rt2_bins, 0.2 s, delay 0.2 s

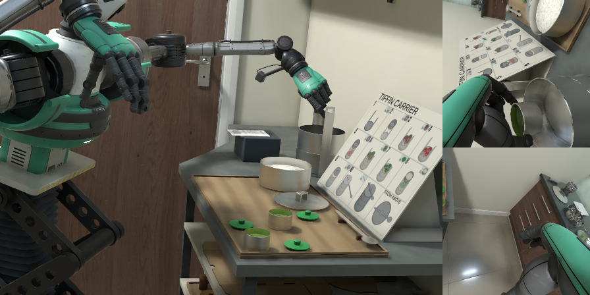R 327 -334 311, -1 0 -100, 98 -18 -1, 96, tips 15 -12 123, 21 106 124, 4 106 125, -13 107 122, -28 104 102. L 548 590 168, 55 27 -79, -41 91 3, 31, tips 15 -13 124, 15 -75 125, 6 -45 63, -10 -43 56, -22 -42 50. Base. Camera 838 -1458 535, -26 94 -23, 95 29 8

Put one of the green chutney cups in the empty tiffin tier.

0 128 128 128 128 128 128 0 128 128 128 128 128 128 128 128 128 128 128 128 128 128 128 134 130 116 128 128 128 212 128 128 128 128 128 128 128 128 128 128 128 128 128 128 128 128 128 128
